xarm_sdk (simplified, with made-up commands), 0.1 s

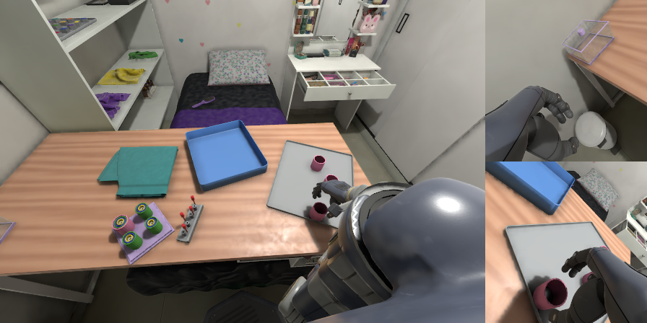R 262 -419 87, 0 1 -100, 98 -18 0, 61, tips 15 9 124, 24 85 125, 6 84 125, -10 41 66, -22 39 59. L 342 494 166, 0 0 -100, -61 -80 0, 29, tips 14 -25 124, 24 -69 125, 6 -69 125, -10 -40 66, -21 -39 60. Base. Head -26 49. Camera 102 -34 665, 59 -29 -75, -44 -90 0
right.set_servo_cartesian([261.9, -418.7, 87.1, 180.0, -0.3, 79.8])
right.set_gripper_position(537)
right.move_thumb(15.2, 8.9, 124.4)
right.move_index(24.1, 84.6, 125.4)
right.move_middle(6.1, 84.5, 125.2)
right.move_ring(-10.1, 40.7, 66.1)
right.move_little(-21.7, 39.4, 59.4)
left.set_servo_cartesian([342.4, 494.5, 166.3, 179.9, -0.1, -37.3])
left.set_gripper_position(258)
left.move_thumb(14.4, -24.6, 123.9)
left.move_index(23.6, -69.0, 125.1)
left.move_middle(6.0, -68.7, 125.4)
left.move_ring(-9.7, -40.3, 66.1)
left.move_little(-20.9, -38.7, 59.7)
base.move(0.0, 0.0, 0.0)
head.move(-26.3, 48.6)

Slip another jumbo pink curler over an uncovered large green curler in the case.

right.set_servo_cartesian([263.3, -419.6, 82.9, 180.2, -0.3, 80.0])
right.set_gripper_position(540)
right.move_thumb(15.3, 8.7, 124.4)
right.move_index(24.0, 84.8, 125.4)
right.move_middle(6.1, 84.6, 125.2)
right.move_ring(-10.2, 40.7, 65.7)
right.move_little(-21.4, 39.4, 59.1)
left.set_servo_cartesian([342.3, 494.4, 166.3, 179.9, -0.1, -37.3])
left.move_thumb(14.4, -24.8, 123.9)
left.move_middle(6.0, -68.8, 125.4)
left.move_ring(-9.7, -40.3, 65.8)
left.move_little(-20.7, -38.6, 59.6)
base.move(0.0, 0.1, 0.0)
